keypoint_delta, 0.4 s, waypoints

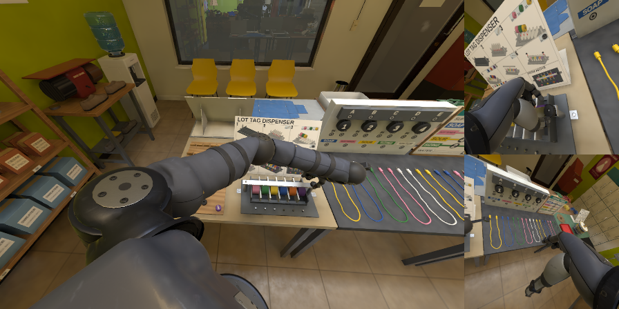R 524 176 72, 0 100 0, 72 0 69, 96, tips 15 -12 123, 21 106 124, 4 106 125, -13 107 122, -28 104 102. L 356 582 403, 0 100 0, 31 0 -95, 23, tips 11 -19 125, 15 -70 125, 6 -44 74, -10 -40 66, -21 -39 59. Base. Head 46 45. Camera 681, 0 71 70, 100 0 0

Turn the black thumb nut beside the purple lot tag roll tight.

R500499500 L500500502494501516504500483t501490499i500500500m500500500r500500499l500500500 B500500500 E499500
